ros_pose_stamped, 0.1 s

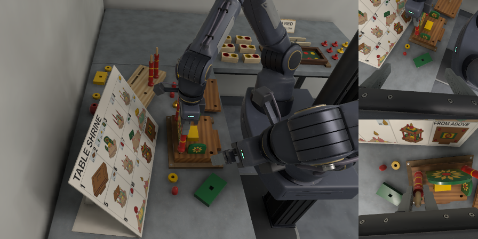R 418 59 964, 0 0 -100, 0 -100 0, 19. L 333 275 1125, 17 -50 -85, -95 -31 0, 110. Base. Camera 532 621 1587, -11 -69 -72, -99 6 10
right_pose: {position: {x: 0.4184, y: 0.0590, z: 0.9642}, orientation: {x: -1.000, y: -0.001, z: 0.001, w: 0.000}}
right_gripper: {position: 0.0194}
left_pose: {position: {x: 0.3332, y: 0.2745, z: 1.1246}, orientation: {x: 0.779, y: -0.565, z: 0.221, w: 0.159}}
left_gripper: {position: 0.1100}
base: {forward: 0.0000, left: 0.0000, turn_left: 0.000}

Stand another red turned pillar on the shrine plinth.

right_pose: {position: {x: 0.4181, y: 0.0592, z: 0.9585}, orientation: {x: -1.000, y: -0.001, z: 0.000, w: 0.001}}
right_gripper: {position: 0.0004}
left_pose: {position: {x: 0.3332, y: 0.2746, z: 1.1246}, orientation: {x: 0.779, y: -0.565, z: 0.221, w: 0.158}}
base: {forward: -0.0002, left: 0.0000, turn_left: 0.000}
